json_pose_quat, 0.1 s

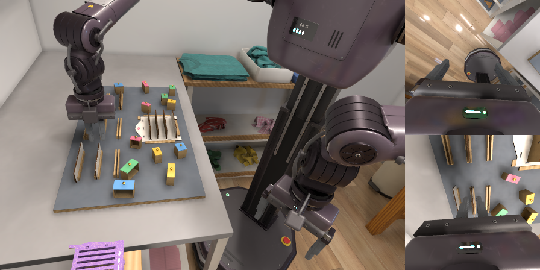R 532 -350 92, -1 0 -100, -82 57 1, 18. L 407 177 111, 0 0 -100, 0 -100 0, 110. Base. Camera 771 192 564, -63 -47 -62, -67 73 14
{"right": {"position": [0.532, -0.350, 0.092], "rotation": [0.002, 0.465, -0.885, -0.002], "gripper": 0.018}, "left": {"position": [0.407, 0.177, 0.111], "rotation": [0.000, 1.000, 0.000, -0.001], "gripper": 0.110}, "base": [0.000, 0.000, 0.000]}

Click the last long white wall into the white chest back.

{"right": {"position": [0.578, -0.345, 0.088], "rotation": [0.000, 0.465, -0.885, 0.000]}}
